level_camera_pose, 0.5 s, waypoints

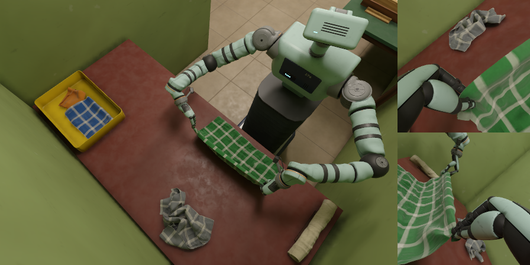R -14 1026 494, 22 88 -42, 40 -47 -79, 0, tips 12 37 105, 19 38 104, 5 44 108. L 295 1026 200, -1 96 29, 67 -21 71, 0, tips 13 -34 105, 19 -41 105, 3 -38 105. Base. Camera 1178, 1 91 40, 100 -1 0
R497757373522588458540453421000t500500500i500500500m500500500 L574757300499596529567479571000t500500500i500500500m500500500 B500500500

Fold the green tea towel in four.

R489768366516590460534457417000t502520492i497491496m499488494 L566768293499597523567483572000t502480491i496514493m501505497
